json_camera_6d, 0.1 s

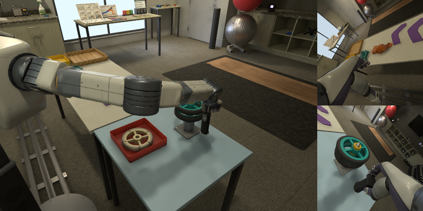R 221 52 939, 1 84 54, 43 -49 76, 27, tips 15 27 124, 24 69 125, 7 70 125, -10 40 58, -21 40 53. L -867 -319 1194, 0 84 54, -40 49 -77, 96, tips 15 12 123, 21 -106 124, 4 -106 125, -13 -107 122, -28 -104 102. Base. Camera 765, 0 -84 -54
{"right": {"position": [0.221, 0.052, 0.939], "rotation": [-0.904, -0.225, 0.364, 0.428, -0.489, 0.760], "gripper": 0.027, "thumb": [0.015, 0.027, 0.124], "index": [0.024, 0.069, 0.125], "middle": [0.007, 0.070, 0.125], "ring": [-0.010, 0.040, 0.058], "little": [-0.021, 0.040, 0.053]}, "left": {"position": [-0.867, -0.319, 1.194], "rotation": [0.916, 0.214, -0.340, -0.402, 0.491, -0.773], "gripper": 0.096, "thumb": [0.015, 0.012, 0.123], "index": [0.021, -0.106, 0.124], "middle": [0.004, -0.106, 0.125], "ring": [-0.013, -0.107, 0.122], "little": [-0.028, -0.104, 0.102]}, "base": [0.000, 0.000, 0.000]}

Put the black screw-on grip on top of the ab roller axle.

{"right": {"position": [0.220, 0.005, 0.914], "rotation": [-0.928, -0.194, 0.317, 0.372, -0.502, 0.781], "gripper": 0.013, "thumb": [0.017, 0.046, 0.119], "index": [0.022, 0.059, 0.123], "middle": [0.006, 0.061, 0.123], "ring": [-0.010, 0.041, 0.057], "little": [-0.021, 0.041, 0.052]}, "left": {"position": [-0.867, -0.319, 1.194], "rotation": [0.916, 0.214, -0.340, -0.402, 0.491, -0.773], "gripper": 0.096, "thumb": [0.015, 0.012, 0.123], "index": [0.021, -0.106, 0.124], "middle": [0.004, -0.106, 0.125], "ring": [-0.013, -0.107, 0.122], "little": [-0.028, -0.104, 0.102]}, "base": [0.000, 0.000, 0.000]}
